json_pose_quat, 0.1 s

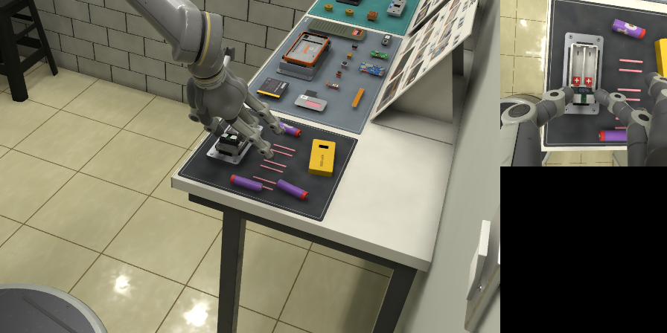R 490 -333 60, 41 0 -91, 21 -97 9, 29, tips 0 -27 176, 30 95 176, 0 26 178, -30 95 176. Camera -306 -854 751, 67 39 -63, 55 -83 7
{"arm": {"position": [0.490, -0.333, 0.060], "rotation": [0.023, 0.972, 0.112, 0.206], "gripper": 0.029, "thumb": [0.000, -0.027, 0.176], "index": [0.030, 0.095, 0.176], "middle": [0.000, 0.026, 0.178], "ring": [-0.030, 0.095, 0.176]}}

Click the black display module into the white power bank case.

{"arm": {"position": [0.490, -0.333, 0.059], "gripper": 0.014, "thumb": [0.000, -0.022, 0.175], "index": [0.030, 0.100, 0.174], "middle": [0.000, 0.019, 0.176], "ring": [-0.030, 0.100, 0.174]}}
